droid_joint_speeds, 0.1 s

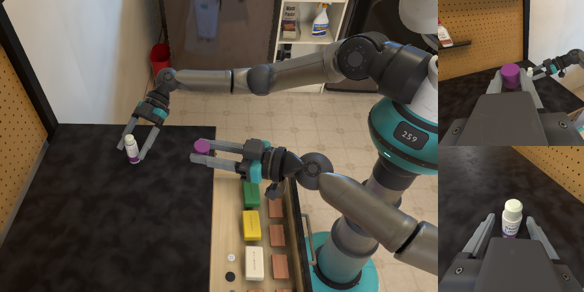R joints 16 51 22 54 91 -64 -68, 478 -543 214, 84 25 -49, 29 -96 0, 62. L joints 76 8 -83 96 -159 27 -123, 448 -275 410, 43 -89 -15, -90 -44 1, 32. Torso joints 361. Camera 746 91 949, -46 -48 -74, -72 69 0

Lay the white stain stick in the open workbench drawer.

[-0.01, 0.00, 0.01, 0.01, 0.00, 0.00, 0.01, 0.72, 0.00, 0.00, 0.00, 0.01, 0.00, 0.00, 0.00, 1.00, 0.000]
